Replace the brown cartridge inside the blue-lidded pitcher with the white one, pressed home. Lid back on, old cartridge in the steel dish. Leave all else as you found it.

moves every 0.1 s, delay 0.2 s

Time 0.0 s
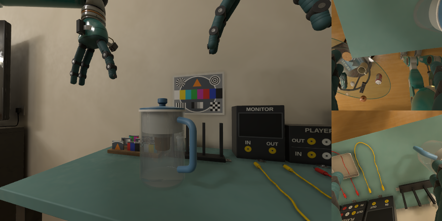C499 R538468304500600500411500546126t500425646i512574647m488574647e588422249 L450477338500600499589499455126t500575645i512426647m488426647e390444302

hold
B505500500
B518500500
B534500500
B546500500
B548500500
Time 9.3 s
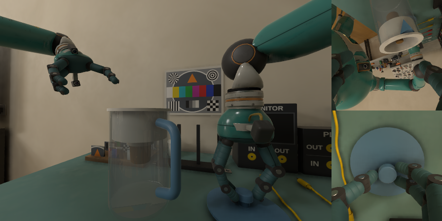C499 R534535308500600500402500521025t500478646i512521647m488519647e592453265 L455483328569558457566475571097t500558646i512443646m488443646e376458290

R476452505e479475502 L519514491490488495500
R472453505500499500500e475478504 L520517492490487495500
R472454506e475480503 L519513494490487495500
R472454506500499500500e472482504 L518508496489487494500
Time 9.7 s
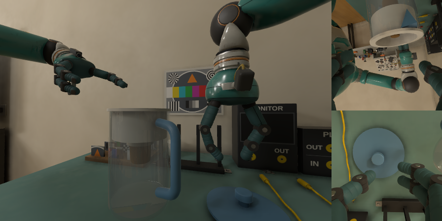C499 R528516310500600500402500520032t500475646i512524647m488524647e586444265 L464486323580546462550483585097t500558646i512443646m488443646e373461285

R471454507500499500500e469482503 L518505497489488494500
R468457507500498500500e465483503 L520505496490488495500
R462469508e459489506 L521504496490488496500
R456483509500499500500e454496508 L520503496491489496500
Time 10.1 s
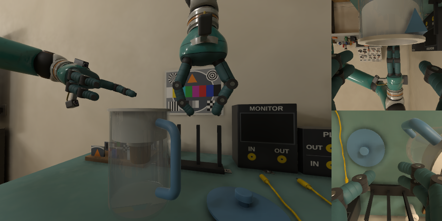C499 R515496313500600500402500519033t500475646i512524647m488524647e574435266 L473490321590534472531495595097t500558646i512443646m488443646e371463281

R454499510500499500500e453505510 L516503497493492497500
R455509509e456510509 L510502498496494498500
R465511506e466510506 L505501499498497499500
R477508504e477507503
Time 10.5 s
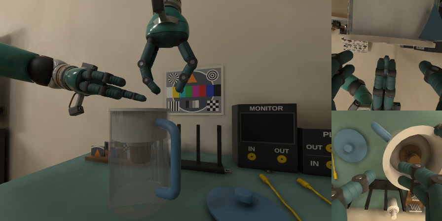C499 R497488317500600500401500516033t500475646i512524647m488524647e555434270 L481491320595526483516507598097t500558646i512443646m488443646e371464281

R489504502
R497501501500499500500
hold
R500500500
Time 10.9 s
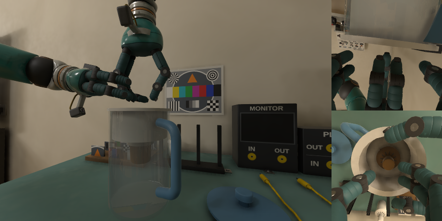C499 R486491318500600500401500516033t500475646i512524647m488524647e544437271 L482492319596524485513508599097t500558646i512443646m488443646e371464280

R500501500
R501509500 L500505499
R501517500 L501511499
R501520500 L501512500
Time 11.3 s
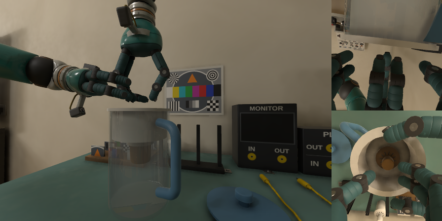C499 R486492319500600500401500515033t500475646i512524647m488524647e544437272 L482492319596524485514508599097t500558646i512443646m488443646e371464280

R501520500 L500510500
R500517500 L500510500
R500513499t500505500i500494500m500495500 L500510500e502496504
R500508500t500506500m500494500 L500510500i500500501e502495503
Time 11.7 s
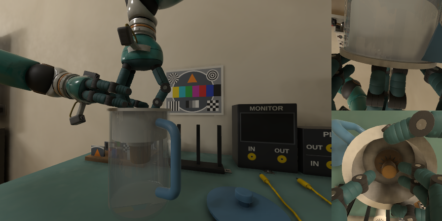C499 R487500319500600500401500515033t500475646i512524647m488524647e546441273 L482496319596524485514509599097t500558646i512443646m488443646e371464281

R500505501i500494500 L500510500502500501500
Rt500506500i500493500m500494500 Lt500501500
R500500501t500506500i500493500m500494500
Rt500506500i500498500m500499500
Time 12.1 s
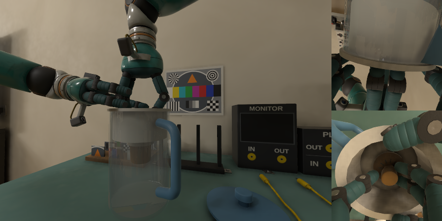C499 R486503318500600500401500516022t500480646i512519647m488519647e546443274 L482496320596523484514510599098t500558646i512443646m488443646e372462283

Rt500501500i500497499m500498499
Rt500517492i500484493m500485494
Rt500533480i500470485m500471486
Rt500542467i500462477m500462478
Rt500541469i500463478m500464479
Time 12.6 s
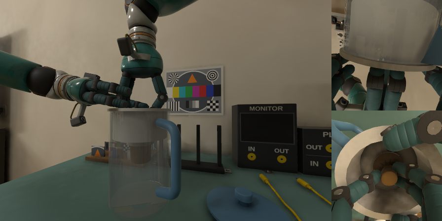C499 R486503318500600500401500515014t500485645i512516647m488517647e546443274 L482496320596523484514510599098t500558646i512443646m488443646e372462283

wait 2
Lt500501499
R501498502 Li500500501
hold
Lt500501500
hold
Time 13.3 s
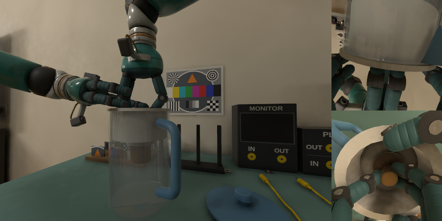C499 R486504318500600500401500515012t500487644i512515647m488516646e547443274 L482496320596523484514510599098t500558645i512443646m488443646e372462283

hold
R501494502
R501490501e498492497
R500485501
R500484501
R500478501500500500500
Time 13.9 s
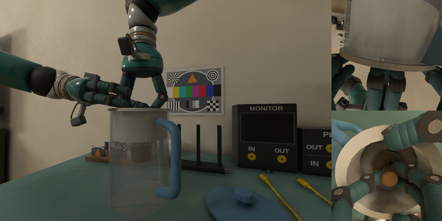C499 R487502318500600500401500515012t500487644i512515647m488516646e546442274 L482496319596523484514510599098t500558645i512443647m488443646e372462283

R501468501
R501457501
R501450500e487480488 L500509500
R507451497e493478487 L500501500501497504500i500499500
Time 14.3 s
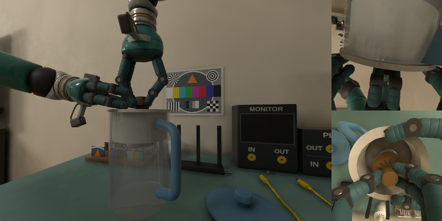C499 R487492319500600500401500516012t500487644i512515647m488516646e545438272 L482496320596523484514510598098t500558645i512443647m488443646e372462283

R516457494e506480488 L500492499501495506500t500501501
R531474488500501500500e531483491 L498484500500494507500
R544492482e552487491 L493480500498494508500
R551501480e560491489 L480484502497492510500t500499500i500500499
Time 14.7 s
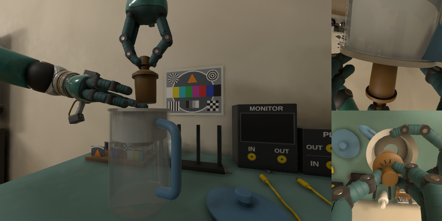C499 R490471317500600500401500516012t500487644i512515647m488516646e543429267 L482495319595527487511510599099t500559645i512443647m488443646e371462280

R551503481e556495486 L467491506496491512500t500495499i500503499m500505500
R548507481499501500500e553500485 L468495512495490513500t500488499i500511499m500513500
R548512481e551504483 L478497518495489513500i500513500
R548516482e548506481 L495497525496489513500t500491500i500513500m500513500
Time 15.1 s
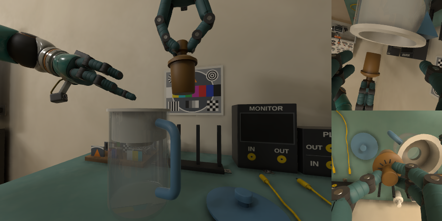C499 R510469309500600501401500516012t500487644i512515647m488516646e567425262 L474488321591540496498515599097t500558646i512443646m488444646e368460270

R547522482e546510480 L510498531495490514500t500495500i500513500m500513500
R545524482500501500500e543512479 L521498536495490514500t500496500i500513500m500512500
R544525483e540513477 L526499538495489513500t500495500i500512500m500512500
R544525483e537515476 L527499539495488513500t500493500i500512500m500511500
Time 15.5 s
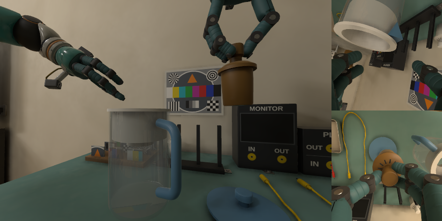C499 R531477301500600500401500517011t500487644i512515647m488516646e589427253 L470488331581558506479519596071t500546645i512458646m488459646e371453274

R544525483499501499500e535516474 L527500539496488513500t500489500i500505500m500505500
R545526482e533515471 L527502538496488513500t500488500i500504500m500505500
R544525483 L526505537496489513500t500488500i500503500
R544525483 L525509536496489513500t500490498i500510498m500510498
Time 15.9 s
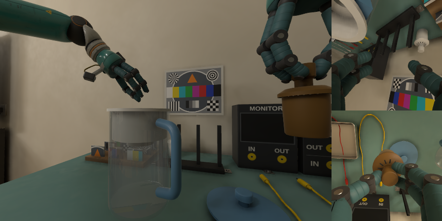C499 R550487293500600500402500519011t500487644i512515647m488516646e605434242 L481488348566574513460520590051t500539645i512471646m488472646e382452297

R544526482500501500500 L524514535495489513500t500498500i500502500m500501500
R544525482 L523520533495489514500t500491498i500506499m500507499
R544524482t500539471i500463478m500464479e518513464 L522524531496489514500t500500501i500497501m500496501e549502529
R542524483 L522527531496489513500m500497501
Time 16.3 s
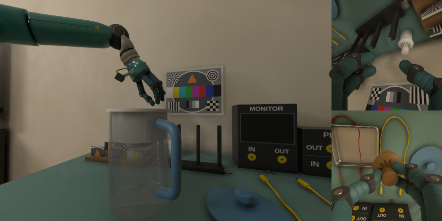C499 R570499285500600500402500520011t500487644i512515647m488516646e618442228 L492492364548586516443516581033t500527644i512477645m488478646e401454317

R538522484500501500500 L521528530496489513500
R529517488 L520528528496490513500
R520511492 L519526526497491512500
R510505497 L514520520498492509500
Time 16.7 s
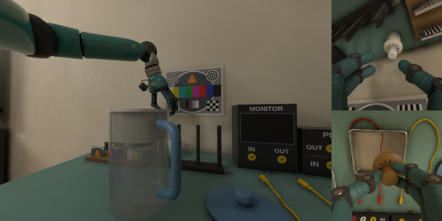C499 R587509278500600500402500520011t500487644i512515647m488516646e625448213 L501504378527595516428508569035t500526645i512475646m488475647e423456328

R503501499 L509513513499495506500
L504506507
L501502502500499500500
hold
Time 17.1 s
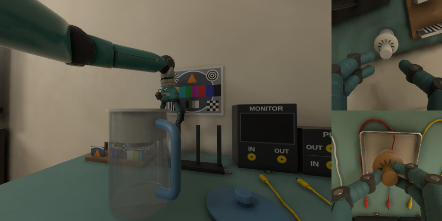C499 R593512276500600500402500521011t500487644i512515647m488516646e626449208 L507512386511598514421500561035t500527645i512474646m488474647e442459332

L499500500500500500500
hold
L500500500
hold
hold
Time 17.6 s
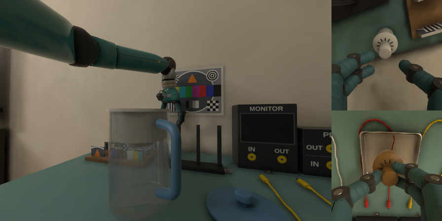C499 R593512276500600500402500521011t500487644i512515647m488516646e626449208 L507513387510598514420500560035t500527645i512474646m488474647e443460332

R499501500
hold
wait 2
R500507499t500535476i500466481m500467482 L501509501t500499500i500501500m500501500
R500514500t500531481i500470485m500471486 L501517501
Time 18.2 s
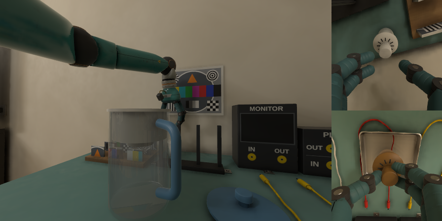C499 R593512276500600500402500521011t500487644i512515647m488516646e626449209 L507513387511598514420500560035t500527645i512474646m488474647e443460332

R500518500t500526486i500475488m500475489 L501521501
R500517500t500521490i500479491m500480492 L501519501
R500516500t500516493i500482493m500483493 L500516500
R500514500t500512495i500487495m500488495 L500511499t500496500i500503500m500504500
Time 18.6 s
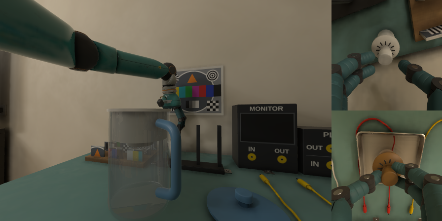C499 R593519275500600500402500521012t500486644i512515647m488516646e627451209 L508520387511598514420500560034t500526645i512475646m488475647e443462332

Rt500505499i500496499m500496499 L500507500t500495500i500504500m500505500
Rt500500499i500501500m500501500 L500505500m500505500
R500500500t500499499i500503500m500502500 L500503500t500495500i500504500m500505500
Rt500498499i500503500m500503500 Lt500495500i500504500m500505500
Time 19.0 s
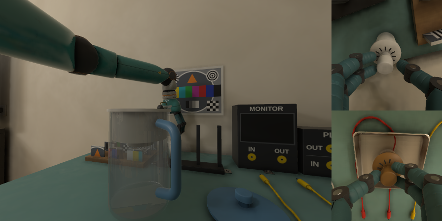C499 R593523276500600501402500521015t500484645i512515647m488516647e627453210 L508524387511598514420500560027t500522645i512478646m488479647e443465333

Rt500497500i500504500m500504500 Li500504500m500505500
R500499500t500489501i500511500m500511500 Lt500495500i500504500m500505500
Ri500509500m500509500 L500500500t500501500i500504500m500500499
Rm500506500 Lt500501500i500504500m500500499
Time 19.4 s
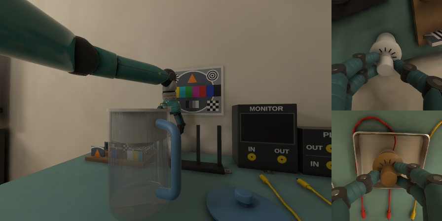C499 R593523276500600500402500521021t500481645i512519647m488520647e627453210 L508525387511598514420500560019t500518645i512482646m488483647e443465333

Rt500497500 Lt500496499i500501500m500504499
Lt500490497i500503499m500508498
R500499500t500498500i500502500m500501500 L500499500t500487496i500505498m500510498
R500490500e498493499 L500495500t500481492i500512495m500515495
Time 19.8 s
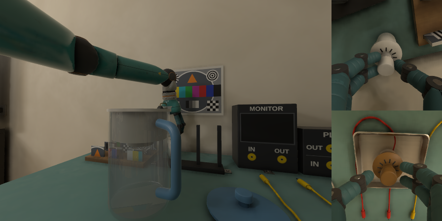C499 R593522276500600500402500521038t500472646i512527647m488527647e627453210 L508525387511598514420500560017t500518646i512484647m488484647e443465333

R499479499 L500487499t500473485i500520491m500523490
R497467495m500501500 L499475497t500469481i500525488m500528486
R495461490 L498466494
R492461485 L496456489t500466478i500528486m500532483
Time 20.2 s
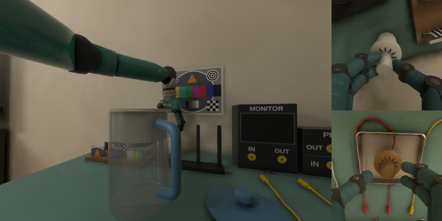C499 R592516275500600500402500521041t500471646i512529647m488528647e627451209 L508521387510598514420500560013t500514645i512484646m488484647e443464333

R490465481 L495451484t500463474i500531483m500535480
R492474484 L494449482t500460470i500534480m500538477
R495484489 L494449482t500460471i500534481e493474492
R498492495 L494449482t500461471
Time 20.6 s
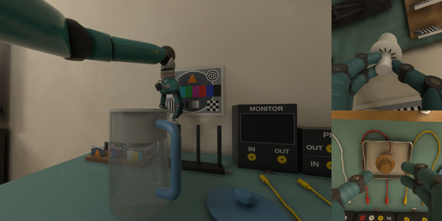C499 R589500269500600501402500521041t500470646i512529647m488528647e626446204 L506502382511598514420500560012t500513644i512484646m488484647e440456331

L494450480
L492454474
L489460467
L486472459
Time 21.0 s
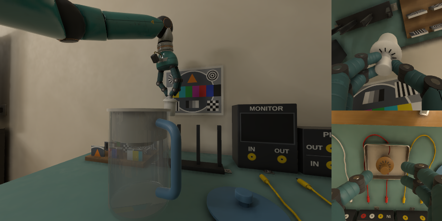C499 R588497267500600501402500521041t500470646i512529647m488528647e625445202 L503480373511598514420500560012t500513644i512485646m488484647e437445328

L484484453
R499500500 L484494450
L484499449e470496488
L483502449e472495487
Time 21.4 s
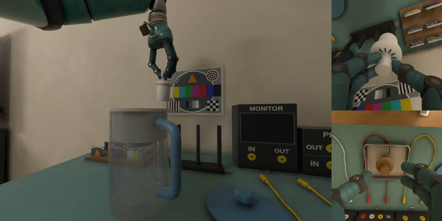C499 R588497267500600500402500521041t500470646i512529647m488528647e626445202 L497469355511598515420500560012t500513644i512485646m488484647e427440324

L483504449
L485506451
L486508455
L489507465
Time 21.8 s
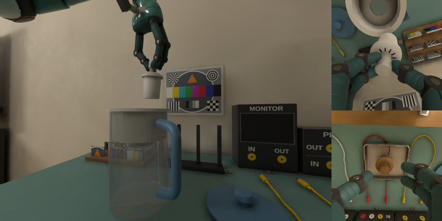C499 R588497267500600500402500521041t500470646i512529647m488528647e625445202 L489470333510598515420500560012t500513644i512484646m488484647e415439318

L493505477t500462472m500539476
L497503488
L499501497500500500500
hold
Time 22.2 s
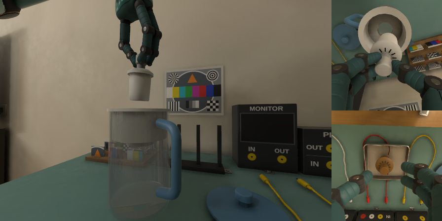C499 R588497267500600500402500521041t500470646i512529647m488528647e626445202 L485473319510598514420500560012t500513644i512485646m488484647e409439315

hold
R492504506 L501511500498500499500
R483509513e497495519 L501523501497500497500
R474515520 L500532502497500496500
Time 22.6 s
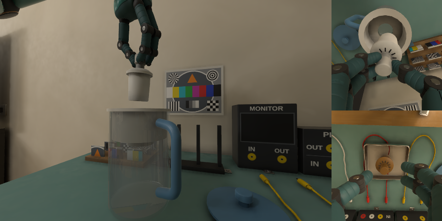C499 R588497267500600500402500521041t500470646i512529647m488528647e625445202 L485473319511598514420500560012t500513644i512485646m488484647e408439315

R468518525 L499535501497500496500
R465520528 L500530500
R464520528 L500523501
R463520528e482502547 L500520500
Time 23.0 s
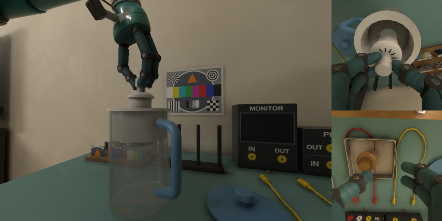C499 R576504276500600500402500521041t500470646i512529647m488528647e623444215 L485487319515598509420507560012t500513644i512485646m488484647e404444314

R463521528e479501545 L500520500t500462473
R463521529 L500523500
R464521528 L500525501
R464521528 L500522500
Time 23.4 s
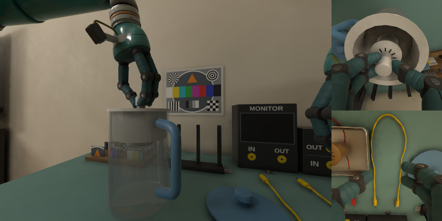C499 R560513288500600500402500521041t500470646i512529647m488528647e616445236 L485496319516598509420507560012t500513644i512485646m488484647e402447315

R464520528e469509538 L500515500
R465519527 L500512500
R469516524 L500511500
R477514518 L501514501
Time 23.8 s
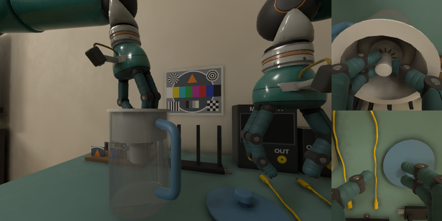C499 R544522301500600500402500521041t500470646i512529647m488528647e604449254 L485505319516598510420507560012t500513644i512485646m488485646e402449315

R485510513 L501517501t500461471m500537479
R493505508 L501517501e502500501
Le502502502
hold
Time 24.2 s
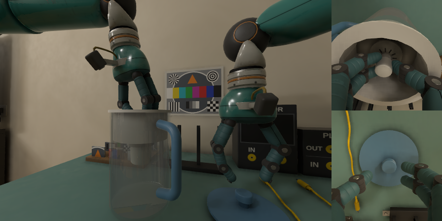C499 R535527308500600500402500521041t500470646i512529647m488528647e594454264 L485506319517598510420507560011t500513643i512485645m488485646e401450316

hold
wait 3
R502500503
hold
hold
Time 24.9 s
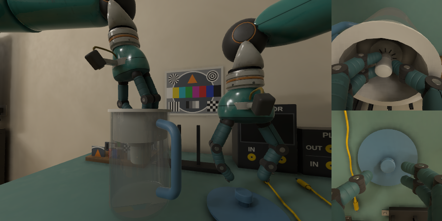C499 R535527308500600500402500521041t500470646i512529647m488528647e594454265 L485505319517598510420508560011t500513643i512485645m488485646e401449315

R501501502
hold
R501505502i500499500 L501514501t500464476i500529485m500533482
R500511502 L501509500t500468481i500525488m500529486
R500516502 L501505500t500483492i500514495m500516494
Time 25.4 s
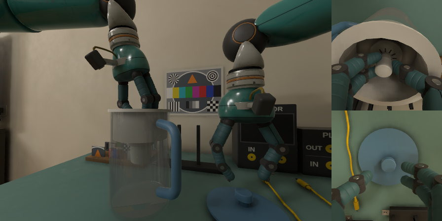C499 R535527309500600500402500521041t500470646i512529647m488528647e594454265 L485505319517598510420508560011t500513643i512485645m488485646e401449315

R500517501e498506503 L501502500t500499500i500501500m500501500
R500515500e497504503 L501501500t500501500i500499500m500499500
R500512500 L500500500t500502500i500498500m500498500
R501509500t500505500i500494500m500495500 L500495500t500502499i500497500m500497500
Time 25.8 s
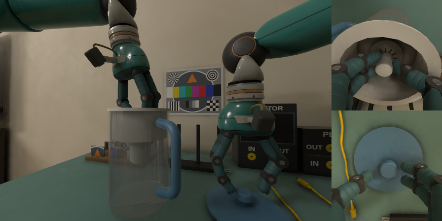C499 R535533309500600500402500521041t500470646i512528647m488528647e593456265 L485505319516598509420507560015t500515644i512484645m488484647e401449315

R500506500 L500485500
R500503500t500505500i500494500m500495500 L499475501t500508500i500492500m500491499
R500502500t500505500i500494500m500495500 L497468501t500510502i500491501m500490500
Rt500505500i500494500m500495500 L487471506t500510502m500492500
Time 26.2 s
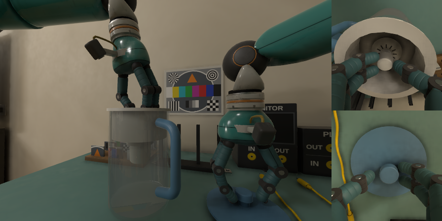C499 R535537308500600500402500521033t500474646i512524647m488525647e593458266 L485500319516598509420507560020t500518643i512481646m488481647e401448315

Rt500505500i500494500m500495500 L471481515
Rt500505500i500494500m500495500 L459490521i500498500
Rt500501500i500499499m500495500 L455495522t500502500
Ri500499499m500495500 L455497522
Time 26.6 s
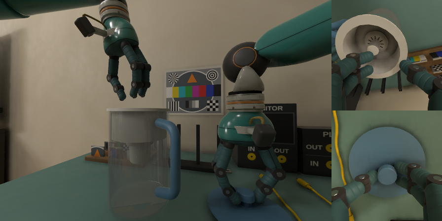C499 R535537308500600500402500521023t500479646i512519647m488519647e593458266 L476490323516598509420507560039t500528645i512473647m488472647e396447311

Rt500500499m500495500 L456496522
Rt500504499i500496499m500498499 L455496522
Rt500509497i500493498m500496498 L455496523
Rt500512496i500491497m500494497 L457497522500500501500
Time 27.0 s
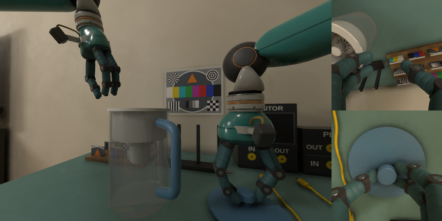C499 R535537308500600500402500521022t500478646i512519647m488516647e593458266 L457488333516598509420508560040t500529645i512472646m488472647e384450298

L460497520e491506488
L468497517
Rm500493498 L477498512
L486500507
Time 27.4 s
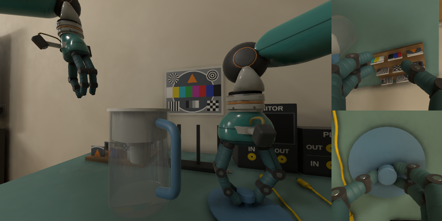C499 R535537308500600500402500521019t500480645i512518647m488515646e593459266 L439486343516598509420507560041t500529645i512472646m488472647e378452290

Ri500491497
Rt500511496m500493497
L500500500
hold
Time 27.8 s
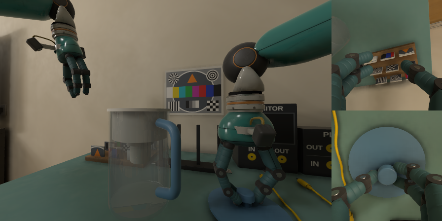C499 R535537308500600500402500521019t500480645i512518647m488515647e593459266 L434486345516598509420507560041t500529645i512472646m488472647e377453288

Rt500512496i500490497m500492497
hold
R499500499
R499500498
Rt500513496m500491497
Ri500489496
Rt500513495
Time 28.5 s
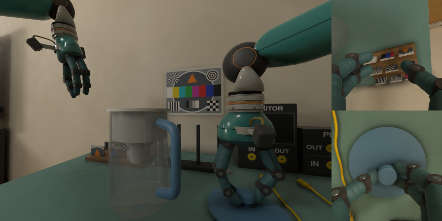C499 R535537308500600500402500521019t500481645i512518647m488515646e593458266 L434486345516598510420507560041t500529645i512472646m488472647e377453288

R500499500t500515494i500487496m500489496
R499489500t500523489i500481492m500483492
R498477500t500526487i500478491m500480491
R495464501
R491455502500499500500t500525488e492475497
